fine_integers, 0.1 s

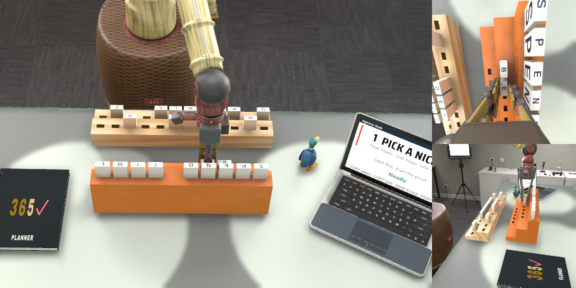R 670 135 122, 0 0 -100, 100 -6 0, 21. Camera 1821 -1 1590, -63 9 -77, 8 100 4
67029,13479,12210,22888,21469,-21,2093

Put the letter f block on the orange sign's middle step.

66925,13305,14393,22887,21470,-11,2802
